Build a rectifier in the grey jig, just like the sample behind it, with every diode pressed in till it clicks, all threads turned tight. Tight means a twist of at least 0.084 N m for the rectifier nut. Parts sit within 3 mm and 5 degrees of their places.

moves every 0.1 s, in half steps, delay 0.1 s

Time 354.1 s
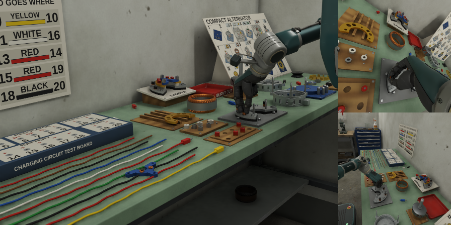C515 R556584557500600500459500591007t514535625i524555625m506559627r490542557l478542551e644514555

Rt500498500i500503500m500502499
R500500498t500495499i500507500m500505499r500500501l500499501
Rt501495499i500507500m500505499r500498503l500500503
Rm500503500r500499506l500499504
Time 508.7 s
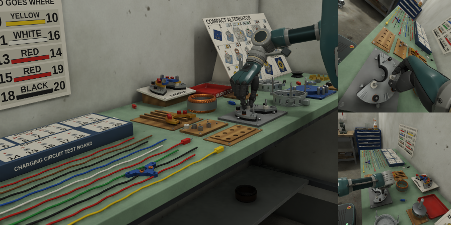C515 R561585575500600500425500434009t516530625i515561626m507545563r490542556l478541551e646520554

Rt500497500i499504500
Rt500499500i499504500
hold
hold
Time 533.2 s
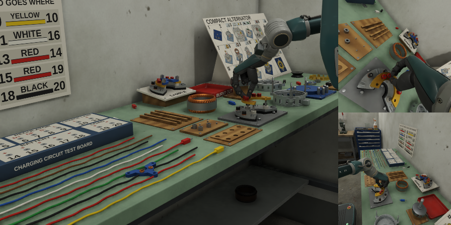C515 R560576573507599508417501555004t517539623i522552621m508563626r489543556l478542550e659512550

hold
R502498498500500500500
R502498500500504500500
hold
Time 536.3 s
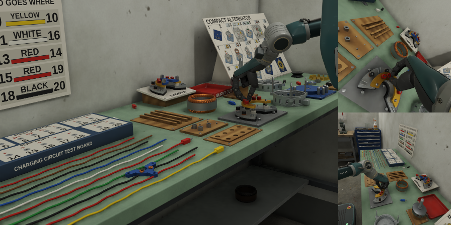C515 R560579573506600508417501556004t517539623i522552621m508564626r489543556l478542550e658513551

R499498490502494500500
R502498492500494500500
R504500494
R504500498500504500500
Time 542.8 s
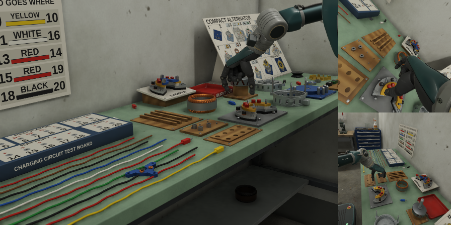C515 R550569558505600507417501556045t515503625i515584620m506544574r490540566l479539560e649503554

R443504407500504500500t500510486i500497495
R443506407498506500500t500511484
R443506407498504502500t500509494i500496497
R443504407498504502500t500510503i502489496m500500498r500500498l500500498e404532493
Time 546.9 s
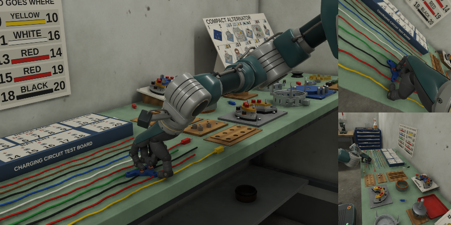C515 R488595460501600500427500569029t516517607i516577608m506544574r490540566l478539560e563543505

R502500498
Rt500502500i500498500
Rt501505500i501495500
hold
Rt501504500i501495500
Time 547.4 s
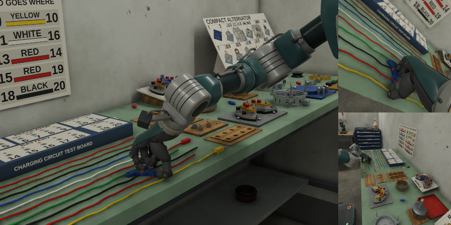C515 R488596460501600500427500569025t516519607i517574608m506544574r490540566l478539560e563543505

Ri500495500
Rt500502500i500495500
Rt499497500i500499500
Rt499500499i500498499m500500499r500500499l501500499
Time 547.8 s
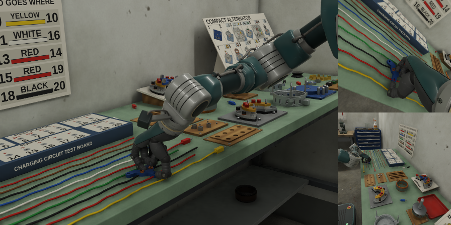C515 R488595460501600500427500569021t517521607i517569608m506544574r490540566l478539560e563543505

Rt500504498i501496498m500500497r500500497l501500497
Ri501495498
Rm500500497r500500497l501500497
Rm500500497r500500497l501500497
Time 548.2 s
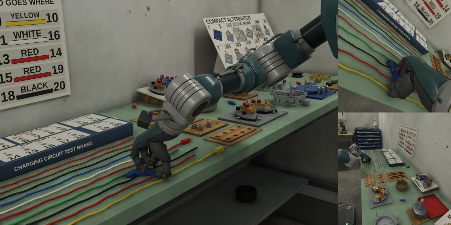C515 R488595460501600500427500569019t517522606i517569607m506544571r490540563l479539557e563543505

Rt500502500i500496499m500500497
Rm500500497r500501497l500501498
Rm500500497
hold
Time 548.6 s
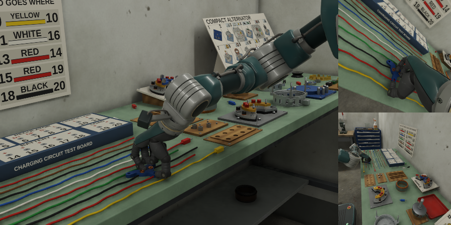C515 R488595460501600500427500569019t517522607i517569608m506544568r490540560l479540554e563543505

R502498500
R502494500
R500482500
R500468498
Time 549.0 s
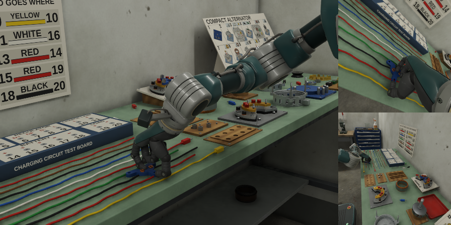C515 R488594461501600500427500569019t517522607i517569608m506544566r490541559l479540554e563542505

R502446498
R504428502
R509430512500494500500e496470530
R517444523500484500500e506472548
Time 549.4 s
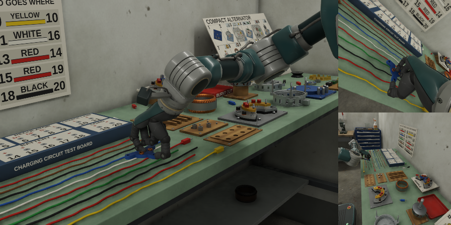C515 R489583461500600500427500568019t517522607i517569608m506544566r490541559l479540554e561540507

R524464537500472500500e525478567
R530480545500462500500e542482578
R537492550500456500500e556482585
R539498552500454500500e566480585
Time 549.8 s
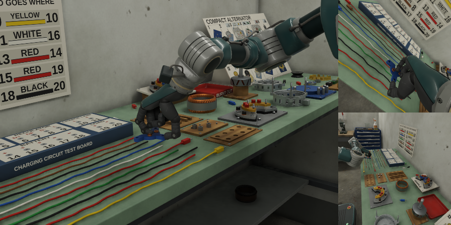C515 R495576471500600501411500546019t517522607i517569608m506544566r490541559l479540554e569534524

R539500554500454500500e572476580
R539500554500454500500e574472574
R539500554498454500500
R539500554498456500500
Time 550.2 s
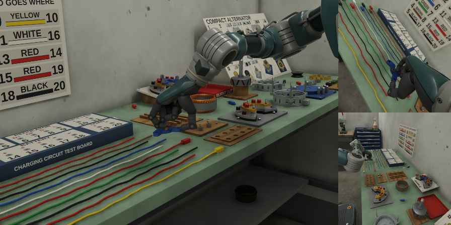C515 R502576481500600501402500518019t517522607i517569608m506544566r490541559l479540554e581530536

R537500554500456498500t499501499i501496499m500500501r500501500
R537500552500454498500
R537498552500454500500t499502499
R539500554500454500500i501495498m500500499
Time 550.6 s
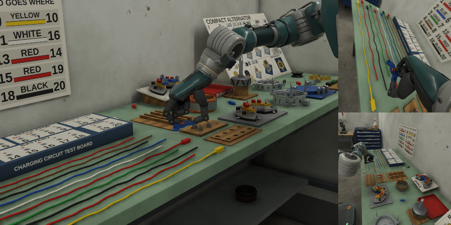C515 R511576494500600501402500481019t516522607i517569608m506544567r490541559l479540554e600520550

R539500554500454500500t500503499i501494498r499501499l500501499e556448531
R537500554500456500500t500502499i501495498m500501498
R537498554500456500500
R537500554500454498500t500501499i500496499m501500500
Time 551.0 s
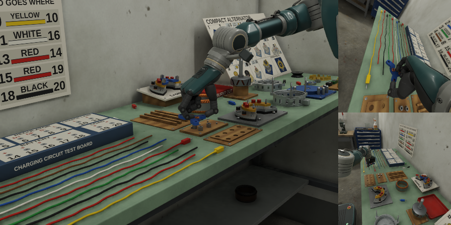C515 R519576505500600501411500454019t516522607i518569608m506544565r490542558l478541553e609512555

R537498554500454498500m500500501l500500501
R539500552500454500500t500502499r500500501
R539498552500452500500t500501499m500500501
R539498552500452500500i501496498l501499500
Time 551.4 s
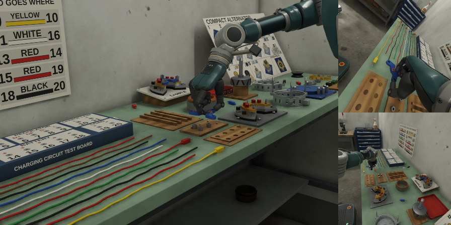C515 R527576517500600501431501427020t516522607i517569608m506545566r490542559l478541554e617509557

R537498552498454500500t500502499i501495498
R537500552500454500500t500501499i501496498r500500499
R537500552500454500500
R539500552500454500500t499502499e494496500
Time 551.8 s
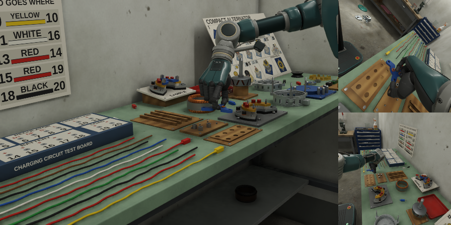C515 R536576531499600500464500407020t517522607i518569608m507544566r490542559l479540553e621510556

R539500552500454500500i500495498e490494501
R537498554502454500500t500503499m500500499l500501499e488494501
R537498554502454500500t500504499i501494498m500500498r500501498e484496501
R537498552500454498500t500505498i501493497m500500497l500501498e482492501
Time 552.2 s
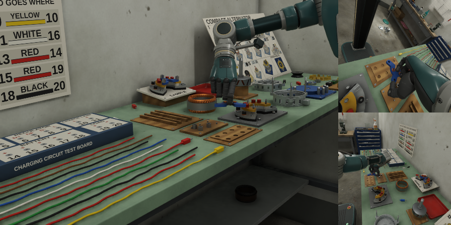C515 R543576541499600500492500400019t516522607i517569608m507544566r490542558l478541553e620509557

R537498552500454498500i501492497r500501498e482498499
R537498554502454500500m500501498e486498499
R539500554502454500500e484492501
R539500554502454500500
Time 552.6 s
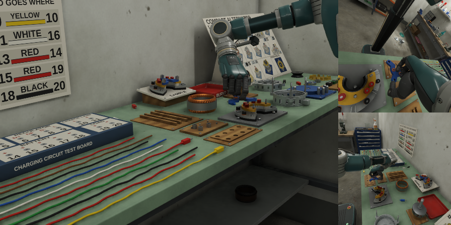C515 R552576555499600500530500405020t517522607i517569608m507545563r490543556l478541551e616507557

R537498552500454500500
R537498552500454500500
R537502552502454498500
R535504548502458498500
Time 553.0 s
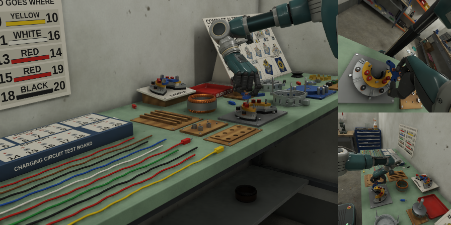C515 R560576566499600499560500420020t517522607i517569608m507545563r490543556l478541551e614506557

R524514533502470500500
R513522517502484500500
R506518504t500504498i501494498
R502506498t500502499i501495499
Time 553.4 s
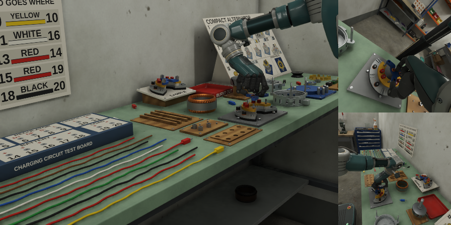C515 R564579572500600500571500430020t517522607i517569608m507545563r490543556l478541551e614507557

Rt500501499i501496499m500499502r500499501l501500501
Rm500499503r500499502
Rt499501499l501499502
Rm500500502r500500502
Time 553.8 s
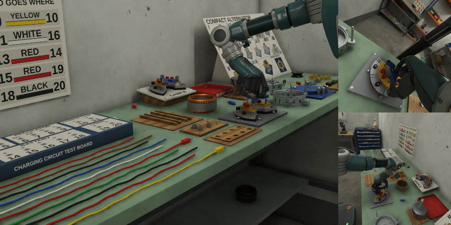C515 R564580572500600500571500430019t517522607i517569608m507544565r490542558l479541552e614507557

hold
R498498496
hold
hold
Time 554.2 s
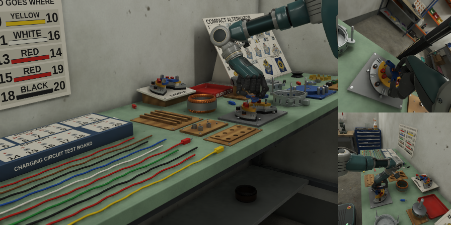C515 R564580572500600500571500430019t516522607i517569608m507544566r490542559l479540553e613507557

hold
R502504498502504500500
R500508500504508498500
R500508502
R498504500502500500500
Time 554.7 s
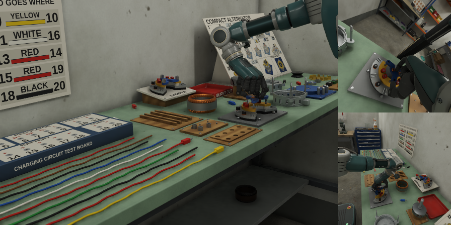C515 R564581572500600501569501428019t516522607i517569608m507544566r490542559l479540553e613508556

R500500496
R500500494500500500500
R502500494500502500500
R502498496500504500500
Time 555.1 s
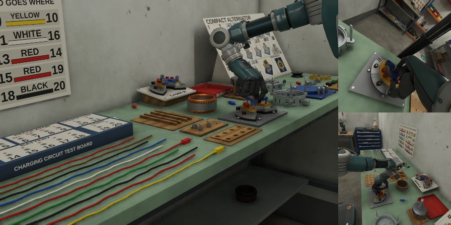C515 R563581572501600502569501427020t516522607i517569608m507544566r490542559l479540553e613508556

R504498498500502500500
R504498498500498500500
R502500498500496500500
R498498500
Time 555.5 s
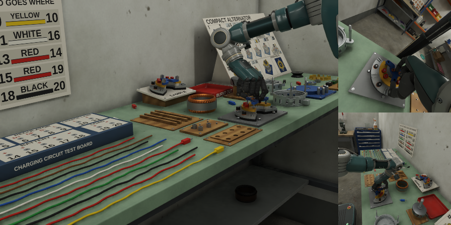C515 R564581572500600502568501427020t516522607i517569608m507544566r490542559l479540553e613508556

R498498498500502500500
R498498498502504500500
R500500496e494496500
R500500494500498500500t501501499i500496498l500500501
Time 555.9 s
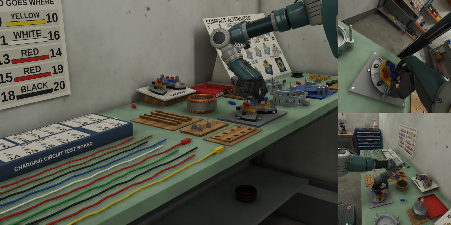C515 R564581572501600502568501427020t516522607i517569608m507544566r490542559l479540553e613509556

hold
R502500494500498500500
R504498496500500500500t501502499i501495498
R504498498500504500500t501503499r500500499l500500499
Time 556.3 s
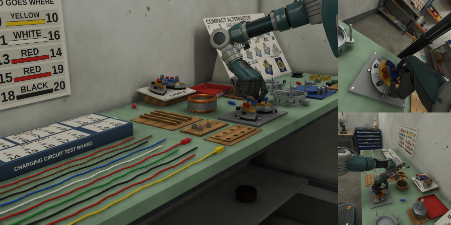C515 R564582572500600502569501428020t517522607i517569608m507544566r490542559l479540554e613508556

Ri501494498m500500498r500500498l500501498
R500500498500500500500t500502499i500496498m500500499
Ri500495498
R500500496i500496498l501500500
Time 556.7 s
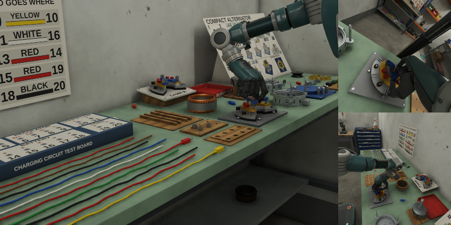C515 R564582572501600501568501427020t517522607i517569608m507545565r490542558l478541552e613508556

Rm500500501r500500501l501499501
hold
hold
R500498498502500500500
R500496498504498502500
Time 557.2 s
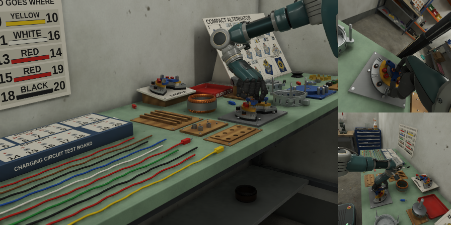C515 R564582572501600502568501427020t517522607i517569608m507545566r490542559l479540553e613508556

hold
R500494496504500502500t500501499
R500492498
R500490498m500500501l500500501
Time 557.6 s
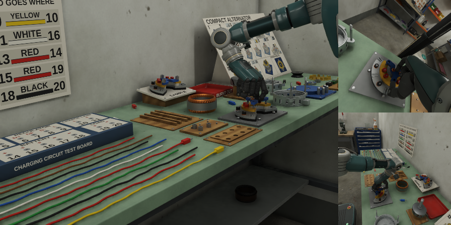C515 R564581572499600504569503427020t517522607i517569608m507545566r490542559l479540553e614507557

hold
Rr500500501
hold
hold
R500498498500502504500
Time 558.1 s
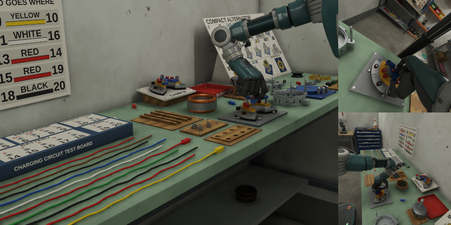C515 R564581572499600504569504427020t517522607i517569608m507545567r490542560l479540554e614507557

R500500498500504506500
R500502498500502506500
R500502498
hold
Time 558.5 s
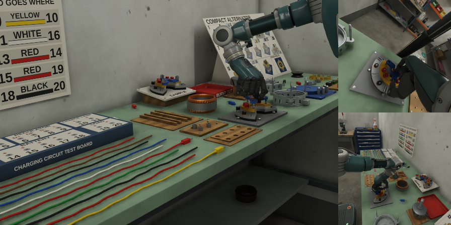C515 R563581573496600504567506426020t517522607i517569608m507545567r490542560l479540554e616507557

R500500496
R502500494500502500500
R504500494500504500500
R504498498500502500500
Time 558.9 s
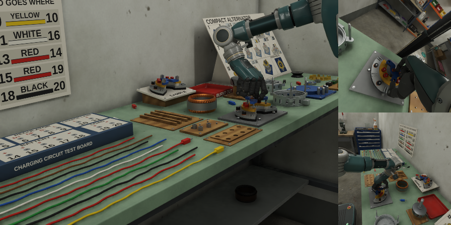C515 R563581572496600504566506425020t517522607i517569607m507545567r490542560l479540554e616507557

R502498500500498500500
R500500500500496500500
hold
R500498498502502500500
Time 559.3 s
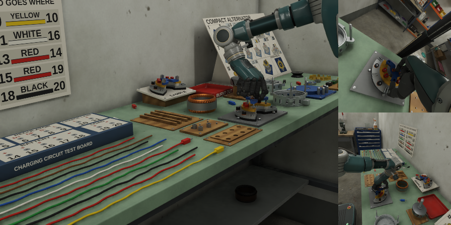C515 R564581573496600504568506427020t517522607i517569607m507545567r490542560l479540554e616507557

R498498498502504500500
R498498496
R498500494500498500500
R500500494500496500500
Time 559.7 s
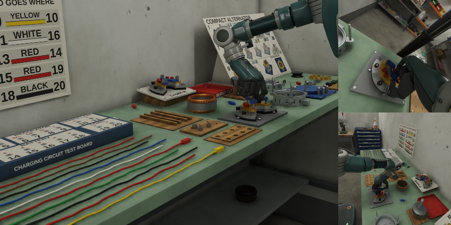C515 R563581573496600505566506425020t517522607i517569607m507545567r490542560l479540554e616507557

R502500494
R504500496500502500500t499503499r500500499
R504500498500504500500i501495499m500500499l500500499
Ri501496499m500500498r499500498
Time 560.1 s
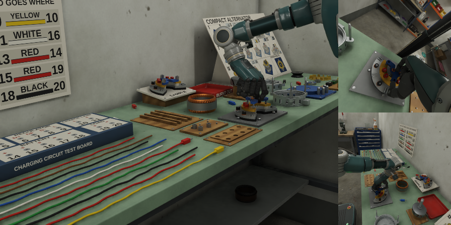C515 R564582572496600504567506426020t516522607i517569607m507545567r490542559l479540554e616507557

R500500498500500500500t500502499m500500499r499500499
R498500498
Rm500500501r500500501
Rl501500501
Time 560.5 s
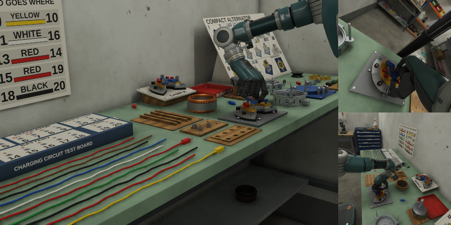C515 R564582573496600504567506426019t516523607i517569608m507545566r490542559l479540554e616508557

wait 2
R500498498502502500500
R500498496502504500500
R500498496502506500500
R500498496502506500500
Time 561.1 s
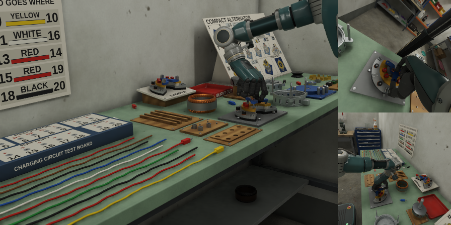C515 R564582573496600505565507424019t516523607i518569608m507545566r490542559l479540554e616508557

R502496498502506498500
R502496496502504498500
R500494496502502500500
R500492496
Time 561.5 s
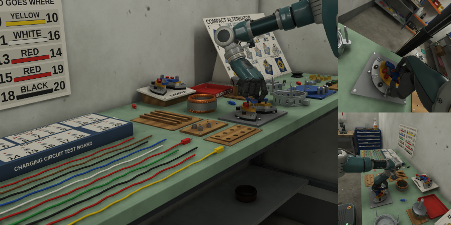C515 R564581573497600507562507422019t517523607i518569608m507545566r490542559l479540554e617507557

hold
R498496496
Rt499502499i500495499m500500499r500500499l500500499
Rt499503498m500500498r500500498l500501498
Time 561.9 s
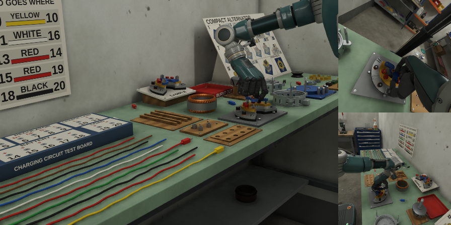C515 R564581573497600507562507422019t517523607i518569608m507545566r490542559l479540554e617507557

R498498496500502500500t500504498i501494498r500501498
R500498496502506500500t500504498i501493497m500500498r500501498l500501498
R500498496502510500500
R500498496502514500500
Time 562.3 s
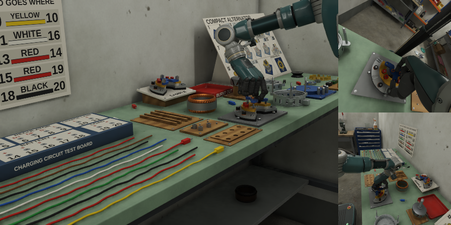C515 R564581573497600508559508420018t517524607i518569608m507545564r490543557l478542551e618507557

R498500496502514500500r500500499
hold
R496500496500500500500
R496500494
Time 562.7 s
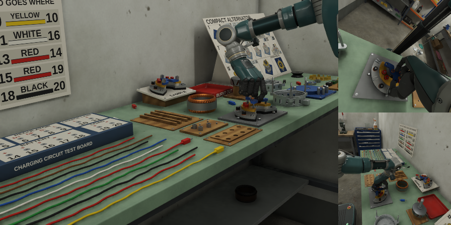C515 R564581573498600509555508417018t517524607i518569608m507545563r490543556l478542551e618508557

R496500492
R498500492502504500500
R500498494502506500500
R500498496500502500500t500506498i501492497m500501499
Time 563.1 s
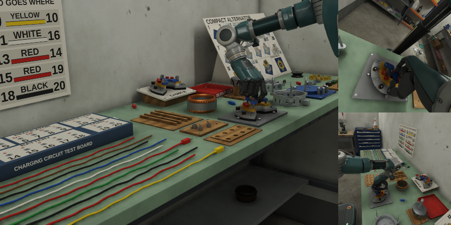C515 R564581572499600509553509416015t518525606i518567607m507545563r490543556l478542551e619508557

R500498498500496500500t499505499i501493498
R498498500
R496498500t499504499i501493498
R494498500500502500500
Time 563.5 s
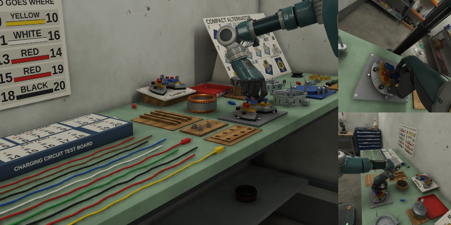C515 R565581572499600509555508417011t519529605i518565608m507546563r490543556l478542551e618508557

R494500500500506502500e490496503
R492502498500502502500
R492500498
R494500496500496500500
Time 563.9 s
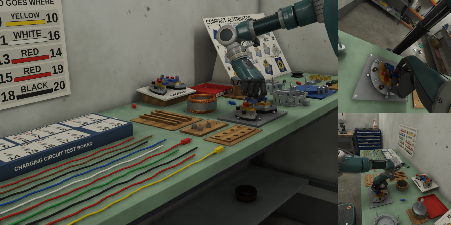C515 R564581572498600509554508416008t518532604i518564607m507546563r490543556l478542551e618507557

R496500496
R498500498500502500500
R498500500502506500500
hold
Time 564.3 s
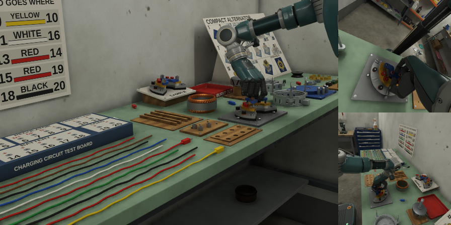C515 R565581572499600509554508416008t518532604i518564607m507546563r490543556l478542551e618507557

R494502500500498502500
hold
hold
hold
